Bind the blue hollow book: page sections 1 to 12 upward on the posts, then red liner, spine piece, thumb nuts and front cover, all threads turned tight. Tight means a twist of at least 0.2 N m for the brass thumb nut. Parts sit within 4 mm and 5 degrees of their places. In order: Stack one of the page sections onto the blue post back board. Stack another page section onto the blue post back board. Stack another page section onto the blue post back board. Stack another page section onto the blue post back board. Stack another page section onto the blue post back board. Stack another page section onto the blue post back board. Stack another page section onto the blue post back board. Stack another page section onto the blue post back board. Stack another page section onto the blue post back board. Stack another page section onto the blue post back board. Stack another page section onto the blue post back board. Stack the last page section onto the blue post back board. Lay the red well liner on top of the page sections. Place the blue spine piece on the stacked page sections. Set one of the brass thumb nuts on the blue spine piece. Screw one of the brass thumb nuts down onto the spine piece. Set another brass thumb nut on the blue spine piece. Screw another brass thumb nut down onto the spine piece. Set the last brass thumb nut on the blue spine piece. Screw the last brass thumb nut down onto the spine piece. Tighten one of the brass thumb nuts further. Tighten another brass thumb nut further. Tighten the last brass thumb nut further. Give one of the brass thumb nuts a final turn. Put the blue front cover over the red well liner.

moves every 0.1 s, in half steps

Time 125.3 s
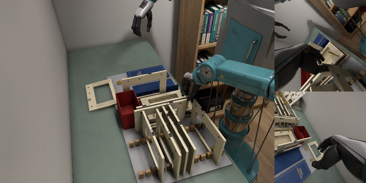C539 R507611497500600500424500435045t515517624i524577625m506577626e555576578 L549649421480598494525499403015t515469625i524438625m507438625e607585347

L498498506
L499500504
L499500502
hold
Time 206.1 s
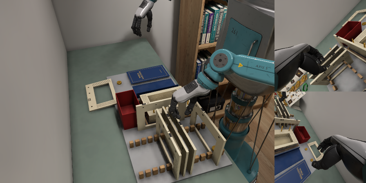C539 R507611497500600500425500434045t515517624i524577625m506577625e555576578 L537636383499600500598501520017t515469624i524438626m506437625e618578341

L503538490499488498500
L501538498
L500526500
L502512501
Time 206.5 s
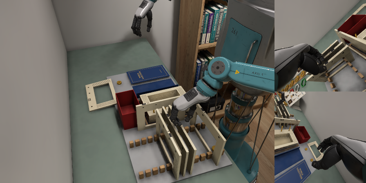C539 R507611497500600500425500434045t515517624i524577625m506577625e555576578 L538643382501600500596500528017t515469624i524438626m506437625e617581342

L502504501
hold
hold
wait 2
L498504499
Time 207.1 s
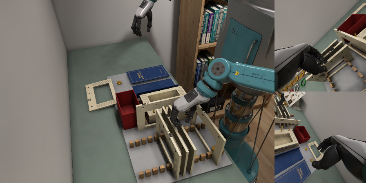C539 R507611497500600500425500434045t515517624i524577625m506577625e555576578 L538644382500600500596500527017t515469624i524438626m506437625e617581342

L498510499501500502500
L500514500
L500516500
L500516500
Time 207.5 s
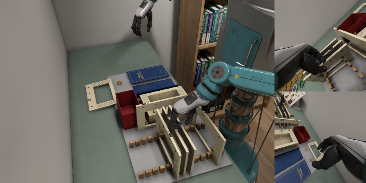C539 R507611497500600500425500434045t515517624i524577625m506577625e555576578 L538647382500600500596500527017t515469624i524438626m506437625e618583342

L502514501t500497500i500503500m500503500
L502510501t500495500i500506500m500505500e498500501
L500508500t500495500m500505500e496494501
L498508499t500495500i500506500m500505500e496496501
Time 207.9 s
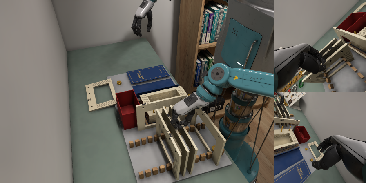C539 R507611497500600500425500434045t515517624i524577625m506577625e555576578 L538648382499600500596501527007t515465624i524443626m506442625e617583342

L496508499t500496500i499506500m500504500e498504501
R500500494499502498500 Lt500499499i499502499m500499500e498504501
R504502487495506494500 L500508500t501492497i499503498m500501499
R510506474488510490500 Lt501485495i499506497m500504498
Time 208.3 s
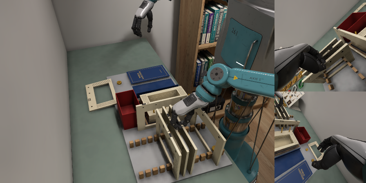C539 R508611495503600497423500437045t515517624i524577625m506577625e554577577 L537648382499600500596501528005t515464624i524444625m506444624e617583342

R514506462481516486500 Lt502481493i498508497m500506497
R515508457476520482500 L500506500
R518508455474520482500e494506492 L500504500i498509496m500507497
R518508453474520484500e495506494 L500492500
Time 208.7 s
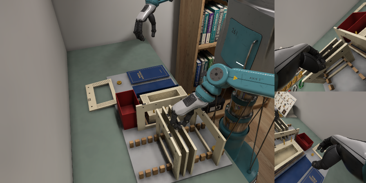C539 R511612486512597481416500447045t515517624i524577625m506577625e553578575 L537648381499600500596501528003t515462624i524445625m507444624e617583342

R519508451473520486500 L502476501
R521510452471520485500 L500452500
R522508455471520487500 L498434499
R522510455470522489500 L498418501
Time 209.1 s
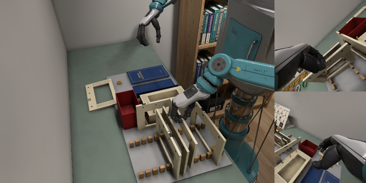C539 R516614474518589457408500462045t515517624i524577625m506577625e552582574 L537637381499600500596501528003t515462624i524445625m507444625e618579342

R520510454470522489500 L498408501
R521510452470520489500 L498404499e502458501
R521512452469520491500 L498404499e499456504
R523512453469522493500 L498404499e497458503
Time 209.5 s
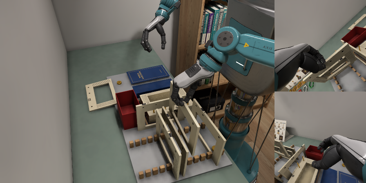C539 R520616463515575436403500476045t515517624i524577625m506577625e551588572 L537617381499600500596501527003t515462624i524445625m507444625e619571342

R525512453471522493500 L498404501
R523512453470520495500 L496412505500496500500
R523510453468520496500e499556470 L491424510500490500500
R525512453468522496500 L480454519500480500500
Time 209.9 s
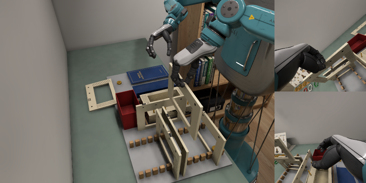C539 R525618452507559419400500491045t515517624i524577625m506577625e550599566 L535600383499600501595501532003t515462624i524445625m507444625e616564343

R523512453467522498500 L470482529500472500500
R521512450469522499500 L464498535498468499500
R523512451468522501500 L464504537498464499500
R523512451468522503500 L461504538500462500500e434480551
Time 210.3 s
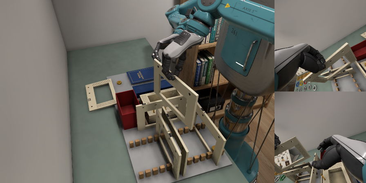C539 R530619441493538408400500507045t515517624i524577625m506577625e553616555 L528599390500600500584500555003t515462624i524445625m507444625e603560351

R525512451468520503500 L461504538500462500500
R526512449469520505500e544574432 L461502538500462500500
R524512449469522507500e549568429 L461504538500462500500
R522512448469522507500e556564425 L461504538500464500500
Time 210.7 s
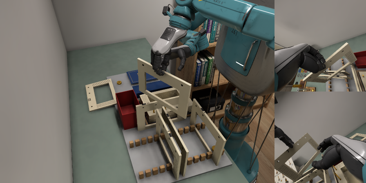C539 R534621430478516404403500523045t515517624i524577625m506577625e562632541 L520600398500600500565500576003t515462624i524445625m507444625e590557364

R521510444470520508500e568564422 L463504539500464500500
R512508435479516506500e566550415 L463502539500464500500
R499506429486510504500 L463502539498464501500e457494581
R488502436493506504500 L467504534498468501500i498508497m498508496e466488577
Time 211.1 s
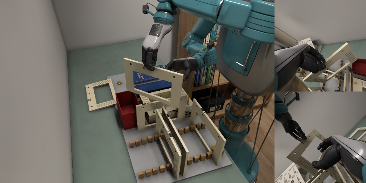C539 R535622416468501405405500532045t515517624i524577625m506577625e573642523 L512601407500600500543500590003t515462624i524445625m507444625e580556380

R485500452 L473502527500474500500e474494565
R492500472 L482498518500484500500e485500542
L491500510499492502500e494500521
hold
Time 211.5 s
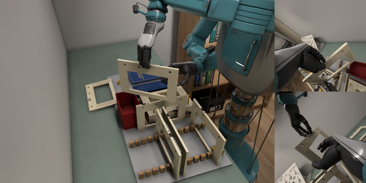C539 R533622411467500406406499533045t515517624i524577625m506577625e573641516 L508601410500600500533500595003t515462624i524445625m505444624e576556391

hold
R498500499
hold
hold
hold
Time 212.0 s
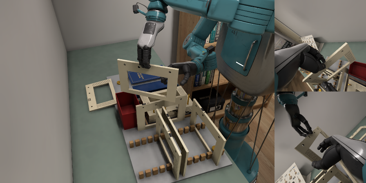C539 R533622411467500406406499533045t515517624i524577625m506577625e573641516 L508601410500600500533500594003t515462624i524445625m505444624e576555391

R498500493
R496502486
R491504476502500501500
R488504469
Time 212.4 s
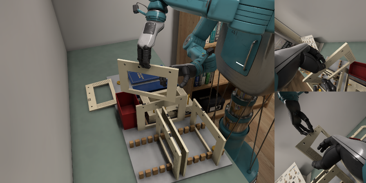C539 R532622408467501406406499533045t515517624i524577625m506577625e573641514 L508601410500600500533500594003t515462624i524445625m505444624e576555391

R491504474502500501500
R495504484502500501500
hold
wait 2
R500500500t500506500i500495500m500494500
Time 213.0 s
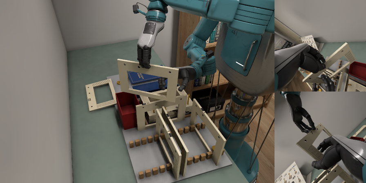C539 R531623404467502406406498533045t515517624i524577625m506577625e573640510 L508601410500600500533500594003t515462624i524445625m505444624e576555391

Rt500511500i500489500m500489500
Rt500512500i500489500m500488500
Rt500511500i500488500m500489500
Rt500503499i499500500m500499499
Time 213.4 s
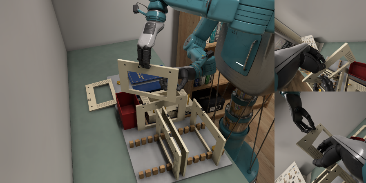C539 R531623404467502406406498533030t515523625i525569626m506569626e573640510 L508601410500600500533500594003t515462624i524445625m505444624e576555391

Rt501511497i498498499m500496497
Rt501518494i498495497m500494496
Rt501518495i499492498m500492497
Rt501519495i499490498m500489497
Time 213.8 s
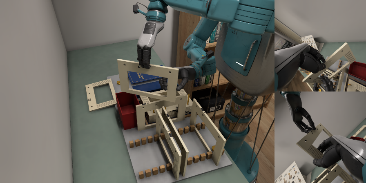C539 R531623404467502406406498533029t515525624i524569625m506569625e573640510 L508601410500600500533500594003t515462624i524445625m505444624e576555391

Ri499490498
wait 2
Lt502488496i498507498m500506497
Lt500496499i499502499m500502499
Lt500501500i500499500m500499500
Lt500501500
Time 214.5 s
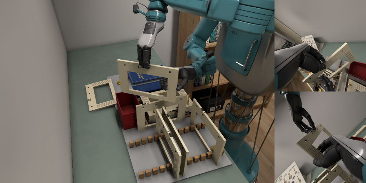C539 R531623404467502406406498533029t515525624i524568625m507568626e573640510 L508601410500600500533500594005t515464624i524444625m505444625e576555391

Lt500501500i500498500m500498500
Lt500502500i500498500m500498500
Lt500505500i500494500m500494500
Lt500505500i500494500
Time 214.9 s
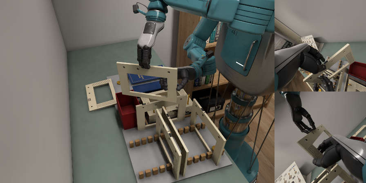C539 R531623404467502406406499533028t516525624i524569625m507568626e573640510 L508601410500600500533500594011t515466624i524441625m505440625e576555391

Lt500504500m501496500
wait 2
Lt500501500m500499500
hold
L500496500
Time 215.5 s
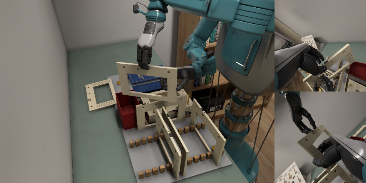C539 R531623404467502406406499533028t517525624i524569625m507568626e573640510 L508601410500600500533500594019t515470624i524436625m506436625e576555391

L500490500
R502500501502500501500 L500472500
R501500502 L502458499500502500500
R503500509509496499500 L505466491500508500500
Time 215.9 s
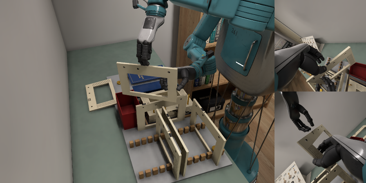C539 R531623404467502406406499533028t517525624i524569625m507568626e573640510 L509595410500600500533500594020t515470624i524436625m506436625e577553391

R507502519516494496500 L508486480500516500500
R510502528525490495500t499519495 L512506466500526500500
R513504533530488492500e467486538 L519520458500534500500
R514504536534486492500 L522526455500536500500
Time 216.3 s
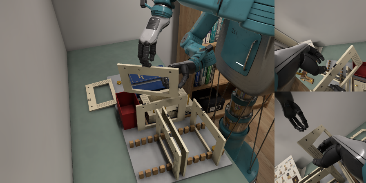C539 R533624410474519405404498526028t516525624i524569625m507568626e569638517 L511596403499600500549501587020t515470624i524436625m506436625e581553380

R514506536535486494500 L523526453501538498500
R514506538535486494500 L521524452501538498500
R514506536535488494500 L520526454500538500500e550510434
R516506536535488496500 L520526454500538500500e553514437
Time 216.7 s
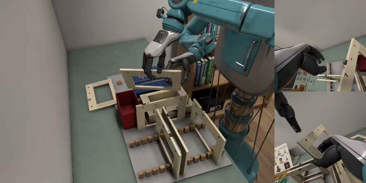C539 R537627418485544412401498516028t516525624i524569625m507568626e562634523 L516601393500600499572501570020t515470624i524436625m506436625e591556364

R516506536534486498500t498519495i500491498 L523526453502536501500
R514506536536486498500e466466515 L523526453502536499500
R515504534536486498500 L520524454500538500500
R514506536536486498500 L520524456500538500500
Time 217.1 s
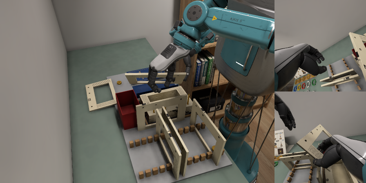C539 R540629426494566425400497506028t515525624i525568626m507568626e555628527 L520606383500600500588500547020t515470624i524436625m506436625e602560352

R517506534535486500500 L519524458500534500500
R515506534535488502500 L514518467500526500500
R515508534535486502500 L509512478500516500500
R515508534537486503500 L505506489500508500500
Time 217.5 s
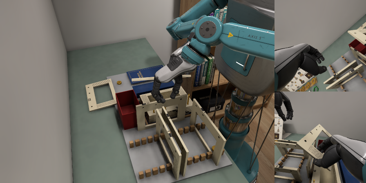C539 R544631434500583444400497495028t515525624i525568626m507568626e551623527 L523611376500600500596500529020t515470624i524436625m506436625e610565346

R517508534536488505500e478470491
R517506532534488506500
R517508532534488506500
R517508532536486507500
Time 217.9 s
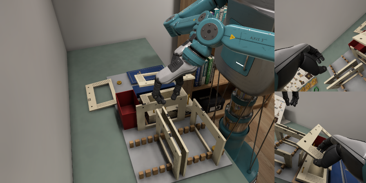C539 R548634442501594467401496485028t514525624i525568626m507569626e547617525 L523611376500600500596500528020t515470624i524436625m506436625e611565346

R517508532536486507500
R516510530531488507500t502518495m499489495e483468488
R515514527527490508500e480460492
R511526520521494506500e482466497
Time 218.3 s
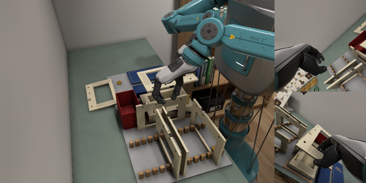C539 R551637449498599490403496475028t514525624i525568626m506569626e544611523 L523611376500600500596500528020t515470624i524436625m506436625e611565346

R507540512513496504500e489480501
R503550505e500500508
R499554502e507516512
R500552500e510520514
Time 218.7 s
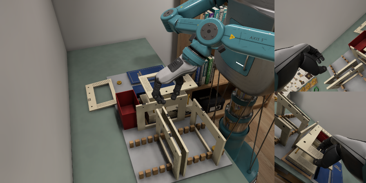C539 R552647451497600496404496473028t514525624i525568626m506569626e543610524 L523611376500600500596500528020t515470624i524436625m506436625e611565346

R502546501e509518511
R500530500t503518495m499489496
R500516500
R500506500
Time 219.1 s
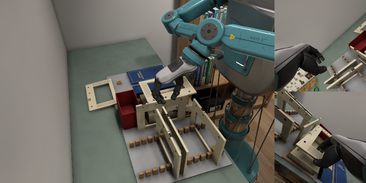C539 R552654451497600496404496473029t515525624i525568626m506569626e545613526 L523611376500600500596500528020t515470624i524436625m506436625e611565346

R500502500500500500500
hold
hold
hold
R500494500
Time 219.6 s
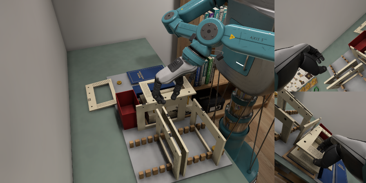C539 R552654451497600496404496473029t515525624i525569626m506568626e545613526 L523611376500600500596500528020t515470624i524436625m506436625e611565346

R500492500
R500492500
R500494500
R500498500496500501500
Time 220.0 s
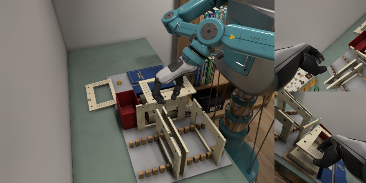C539 R552653451497600496404496473029t515525624i525569626m506568626e545613526 L523611376500600500596500528020t515470624i524436625m506436625e611565346

R501504498494500500500
R502506501494500500500
R500506500494500500500
R500504500494498498500
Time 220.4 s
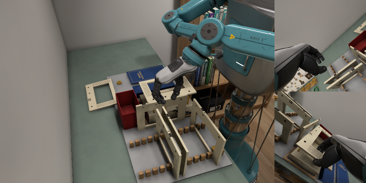C539 R552654451497600491404495473029t515525624i525569626m506568626e545614528 L523611376500600500596500528020t515470624i524436625m506436625e611565346

hold
hold
hold
R500500500i498490497
hold
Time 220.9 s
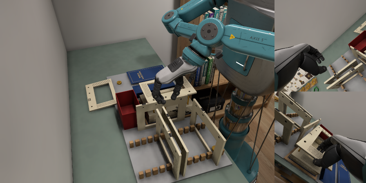C539 R552654451498599490404496472028t515525624i524568626m506568626e545614529 L523611376500600500596500528020t515470624i524436625m506436625e611565346

hold
R500500500
R500500500498500501500
hold
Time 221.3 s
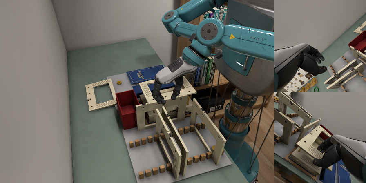C539 R552654451498599489404495472028t515525624i524568625m506568626e545614529 L523611376500600500596500528020t515470624i524436625m506436625e611565346

R500500500499502502500
R500502500499502502500
R500506500
R500510500
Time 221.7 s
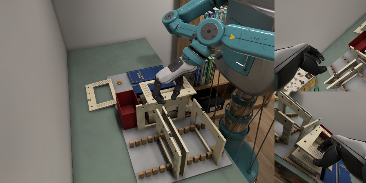C539 R552655451498599489404495473028t516525624i524568625m506568626e546615529 L523611376500600500596500528020t515470624i524436625m506436625e611565346

R500514500
R500516500
R500514500
R500510500
